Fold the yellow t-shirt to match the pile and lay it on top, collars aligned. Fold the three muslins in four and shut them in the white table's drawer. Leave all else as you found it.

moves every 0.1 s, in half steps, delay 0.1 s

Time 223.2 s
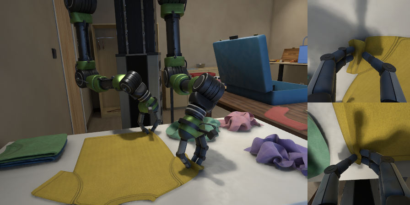C514 R490586456500600500402500478006t500489645i512512646m488512646e408529509 L525586385501600500417500444016t500515645i512483646m488481646e522529479

Rt500505500i500496500m500496500 Lt500496500i500505500m500504500
R499504502t500505500i500495500m500495500 Lt500496500i500505500m500504500
Rt500501500i500495500m500495500 Lt500496500i500504500m500504500
Ri500494500m500494500 Lt500496500i500504500m500504500
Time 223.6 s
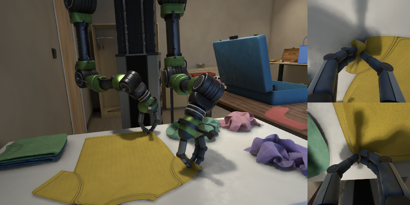C514 R490586456500600500402500478000t500493646i512509647m488509647e408529509 L525586384500600500417500444006t500511645i512489646m488486646e522529479

Ri500498499m500493499 Lt500496500i500504500m500504500
Rm500493499 Lt500496500i500504500
Rt500508497i500494498m500495498 Lt500496500i500504500m500504500
Rt500517492i500487495m500489494 Lt500501500i500505500
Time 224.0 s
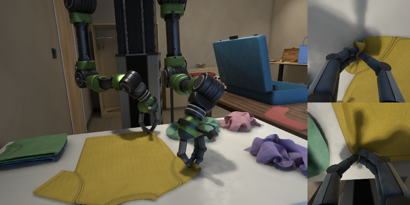C514 R490586456500600500402500478000t500491647i512508647m488506648e408529509 L524586384500600500417500444000t500507646i512492647m488490646e522529479

Rt500525486i500480491m500482490 Li500506500m500505500
Rt500526484i500480489m500480489 Li500504500m500505500
Rt500525485i500481490 Lt500499500i500500499m500505500
Lm500506499
Rm500481490 Lm500506499
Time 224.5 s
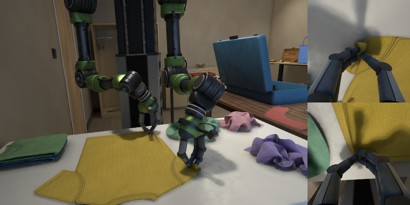C514 R490586456500600500402500478000t500493646i512505646m488506647e408529509 L525586385500600500417500444000t500510646i512494647m488494647e522529479

Lt500493497i500506498m500505498
Lt500485492i500513495m500512494
R497500501502502496500 L495494502501502498500t500477486i500519491m500518490
R496494503502502492500 L491480500502504496500t500476486i500519490m500519490
R495490502502504487500 L487464498502508492500
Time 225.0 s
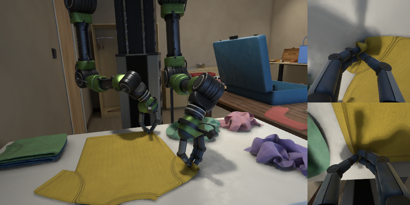C514 R490586456501600501402501479000t500493646i512505646m488506647e408529509 L524585385501600500417501444000t500508645i512496646m488495646e522529479

R495486502503504486500 L483456498502510492500
R493484501504504484500 L479452498503510490500
R491484500505504482500 L475454496503510490500
R491486500506504480500 L471458494504510488500
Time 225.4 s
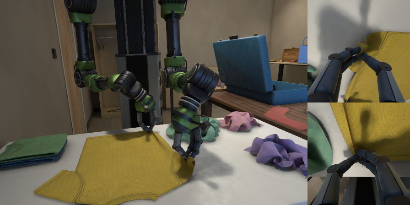C514 R489583456510599503402511481000t500493645i512505646m488505647e405529512 L521578384506600501414506449000t500508645i512496646m488495646e522529478

R491488500504504479500 L468462493504512488500
R488490501504504479500 L463464493504512488500
R487490500506504480500 L459466493502512487500
R485492499506504480500 L454468492502510487500
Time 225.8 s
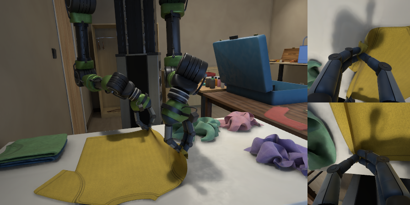C514 R488581455523597505404523484000t500493645i512505646m488505647e403528516 L516571382514599503411514456000t500508645i512496646m488495646e522529474

R486492497506504480500 L453472492502510487500
R485494499506504480500 L451476491502510487500
R485496499505504482500 L451480491502510487500
R487496500505502482500 L453484492503508490500
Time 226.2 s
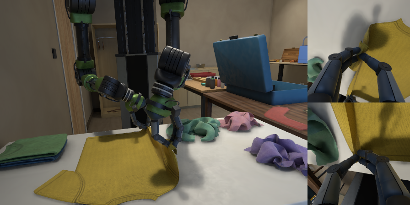C514 R485580455535593508407535487000t500494645i512505646m488505647e402528520 L507566380522598503410521462000t500508645i512496646m488495646e520528470

R487498498504502484500 L454488492502508492500
R491498500 L467492494
R495500502
hold
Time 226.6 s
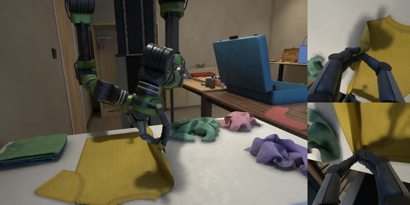C514 R483579454543590510411543489000t500494645i512505646m488505647e403527522 L500565379527596503410526466000t500508645i512496646m488495646e518528466

L502498501500500500500
hold
hold
L499500502
hold
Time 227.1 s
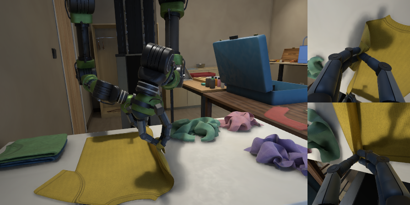C514 R483579454542590510411543489000t500494645i512505646m488505647e403527523 L500565379527596503410526466000t500508645i512496646m488495646e517527465

hold
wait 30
R494498499503502495500 L483500498501502494500
R487496498504504488500 L467504494501504489500
R481496497506504483500 L451508491501506485500
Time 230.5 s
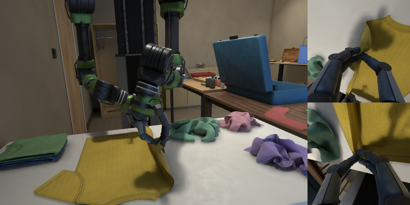C514 R483579454543590510411544490000t500494645i512505646m488505647e403527523 L500565379528596503410527466000t500508645i512496646m488495646e517527465

R479496498506504480500 L446514491501506485500
R477498497506504479500 L443518489501506485500
R477500497506504479500 L445522490502508483500
R475500496506504479500 L446526491502508483500
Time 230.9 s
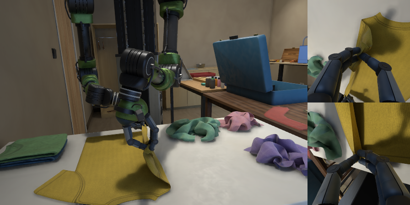C514 R480579454553584512416554494000t500494645i512505646m488505647e405527525 L491567376537593503412536469000t500508645i512496646m488495646e513526460

R475502496508504479500 L450530492502508483500
R477506497509504478500 L454534492504508484500
R478510495508504479500 L458538494505508485500
R479512496507504481500 L465540493505508487500
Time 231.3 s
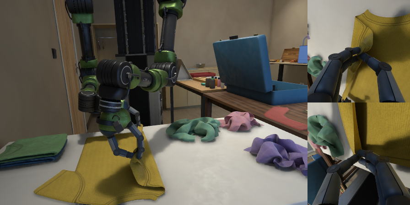C514 R476579453565575514424565499000t500494645i512505646m488505646e408527526 L482573375547588503415546475000t500508645i512496646m488495646e507524455

R481510497505502485500 L471538496504506488500
R488506501504502488500 L483526498
L491510500
L499500502500502500500
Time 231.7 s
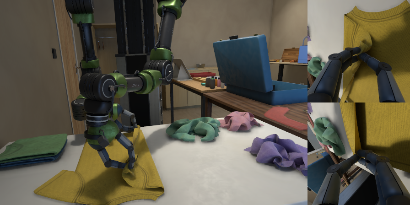C514 R472580452572567516432573503000t500494645i512505646m488505646e410527525 L476579373554584504418553479000t500508645i512496646m488495646e502521451

hold
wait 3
L502500501
L503500499
hold
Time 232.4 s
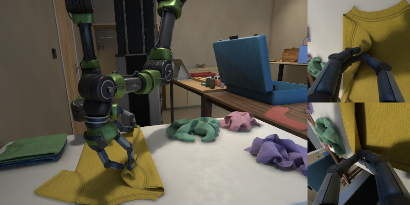C514 R472581452573567516432574503000t500494645i512505646m488505646e410527525 L476579373554584503418554480000t500508645i512496646m488495646e502521451

hold
hold
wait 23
R500500500t500522487i500483491m500482491 L499502502t500478487i500517491m500517491
R500502500t500511493i500493495m500492495 L496504503t500490493i500506495m500506495
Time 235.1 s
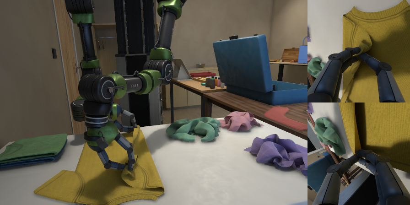C514 R472581452573567516432574503000t500494645i512505646m488505646e410527525 L476580373554584503418554480000t500508645i512496646m488495646e502521451

Rt500494499i500508499m500508499 L495506502t500508499i500488500m500489499
R501502503t500484501i500516501m500516500 L495506502t500519501i500481501m500481501
Rt500482502i500517502m500517501 Lt500521502i500478501m500479501
Rt500487501i500512501m500512501 Lt500514501i500486501m500487501
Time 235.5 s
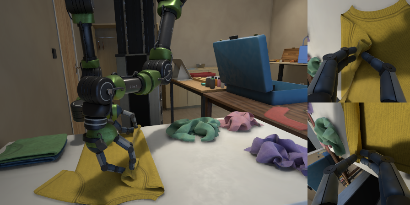C514 R472581452573567516432574503013t500484645i512515646m488515646e410527524 L475581373554584503418554480019t500519645i512483646m488483646e502521450

Rt500495500i500505500m500505500 Lt500505500
R500500500i500501500m500501500
Rt500501500 Lt500499500
hold
hold
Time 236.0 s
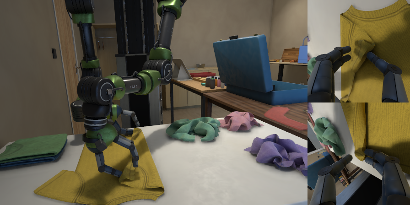C514 R472581452573567516432574503029t500476645i512522647m488523646e410527524 L475581373554584503418554480037t500528645i512474647m488474647e502521450

hold
R487498500 L483498498499500497500
R472498497 L467498494500500496500
R461496493 L453496492501498494500
R457494492 L450496492502498492500
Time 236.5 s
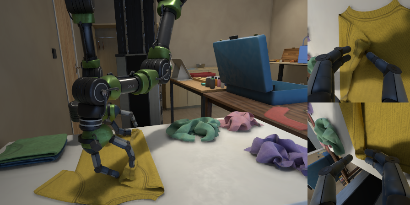C514 R469581451573566515432574503028t500477645i512522647m488523646e411527524 L472581372556583503419555480037t500527645i512474647m488474647e500520449

R457490492499498506500 L451494491502500496500
R459488493496498512500 L454492492501500503500
R461482493493496519500 L459484493500500509500
R462476494492496521500 L462478494498500513500
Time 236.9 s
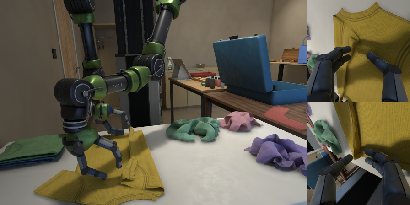C514 R461579449570569515430571502028t500477645i512522647m488523646e413528524 L463580371557582505420557480037t500527645i512474647m488474647e494515443

R464470495493494523500 L465470493499500515500
R467466494493496523500 L469466495499500515500
R471464494493496523500 L473462495499500515500
R475462496492496521500 L478460495500500513500
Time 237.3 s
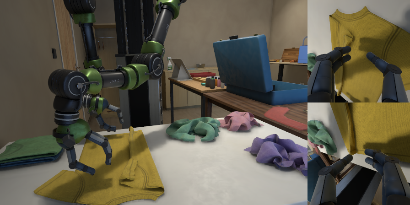C514 R454574448560579513420560497028t500477645i512522647m488523646e414527525 L456575369550587504415549480037t500527645i512474647m488474647e492514442

R479462496493496519500 L484460496501498512500
R483466498494496517500 L487462498499498511500
R490476497 L494472499
R496488500
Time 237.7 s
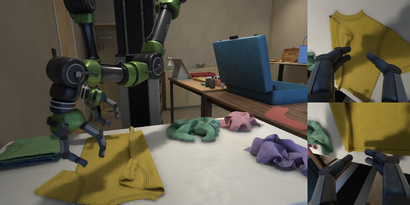C514 R450568447550586511414551492028t500477645i512522647m488522646e414527526 L453568368543590504412543479037t500527645i512474647m488474647e492514442

hold
hold
hold
R516500504498498508500t500504500i500495500m500496500 L520500506501500507500t500496500i500504500m500504500
R530500507495496513500t500505500m500495500 L537500510501502512500t500489500i500512500m500512500
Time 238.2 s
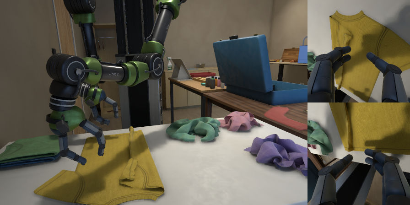C514 R450567447549587511414550492028t500477645i512522647m488522646e414527526 L453567368543590504412542479037t500527645i512474647m488474647e492514442

R545502509494496520500t500505500i500495500m500495500 L554504517500500518500t500491500i500509500m500509500
R550504512494496520500t500505500i500495500m500495500 L561506518499500520500t500494498i500505498m500505498
R554508512494496521500t500501500i500499500m500499500 L563512517499500520500t500498500i500503500m500503500
R556512513493496523500t500505498i500495498m500496499 L563514517501500521500t500495499i500505499m500504499
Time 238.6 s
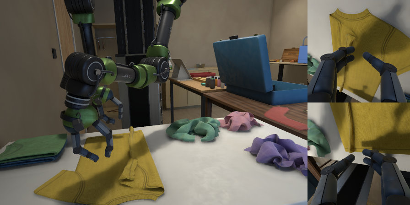C514 R456568448539591509409540489017t500483645i512517647m488517647e411527527 L460568370534594504408534479018t500518645i512483646m488483646e500519447

R557516511492496525500t500501500i500498500m500498500 L565518518500500522500t500488496i500511497m500510497
R559518512492494525500t500504499i500497499m500497499 L567520518500500522500t500499501i500502501m500502501
R561520513492494525500t500506498i500495499m500495499 L567522518499500524500t500498500i500502500m500502500
R562522514492494525500t500499500i500501500m500501500 L567524518497500523500t500493497i500506498m500506498
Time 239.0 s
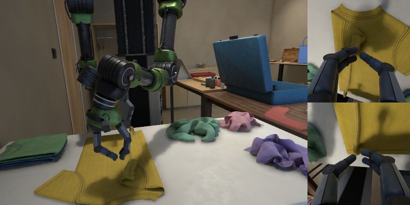C514 R466571450524597506404525484011t500486645i512513646m488514646e405527525 L472572373521598503404521479003t500510643i512490645m488489645e509524455

R566526516492496525500t500497501i500502501m500501501 L567530518498500521500t500503502i500498501m500498501
R566530516493496523500t500496502 L565536518496500521500
R552532513494496521500 L551538515495500518500t500507503
R533534510495496518500 L532538512496500516500
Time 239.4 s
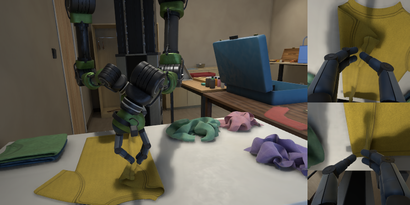C514 R477576452508600502402508480011t500485645i512514646m488514646e403528517 L483577376507600502402507479006t500512645i512489646m488489646e516527463

R504536505498498513500 L504534506
R483534498 L484528501i500499500
R479524498 L480518499
R487512500 L487508500
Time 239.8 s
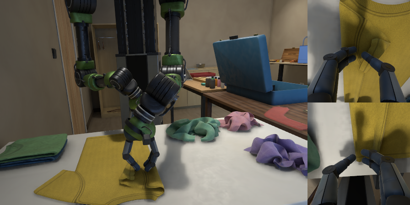C514 R480582453499600500402499479012t500485646i512514647m488514647e405529513 L486583377499600500402500479011t500515646i512487647m488487647e518528466

hold
hold
hold
hold
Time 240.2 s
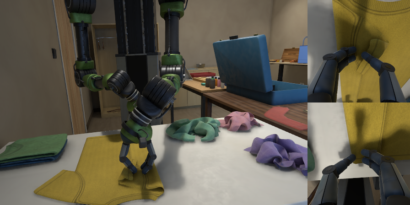C514 R478584453499600501402499479012t500485646i512514647m488514647e404529514 L484585377500600500402500479012t500515646i512486647m488486647e518527465

hold
R498498499
hold
hold
hold
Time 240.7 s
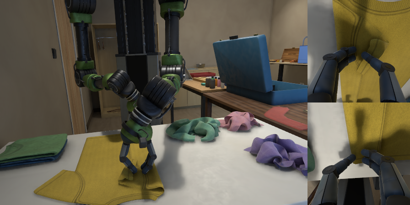C514 R478584452499600500402499479012t500485646i512514647m488514647e405529514 L484585377500600500402500479012t500515646i512486647m488486647e518527465

R496500500 L489498499
R489500499 L479498498
R483500498 L470498498
R480500499 L465498498
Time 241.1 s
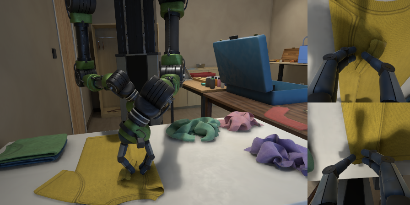C514 R477584452499600500402499479012t500485646i512514647m488514647e405529514 L482585377500600501402500479012t500515646i512486647m488486647e517527465

R479500498 L463498497
R477502497 L459498497
R476502499 L457500496
R474502498 L458498494
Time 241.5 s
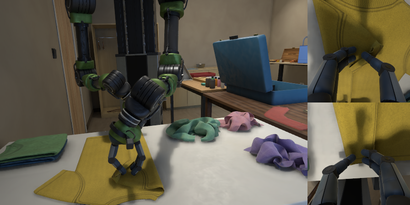C514 R473584451499600500402500479012t500485646i512514647m488514647e404529516 L475584376500600501402500479012t500515645i512486647m488486647e515527463

R474500498 L457498496
R475500496 L457498496
R477500497 L457498496
R477500497 L460498495
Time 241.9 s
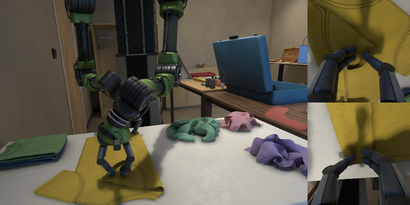C514 R468584450500600500402500479012t500485646i512514647m488514647e403528518 L467584374500600500402500479012t500515645i512486647m488486647e513526460

R477500497 L462500496
R479500498 L463498497
R481500497 L465498498
R483500498 L470498498
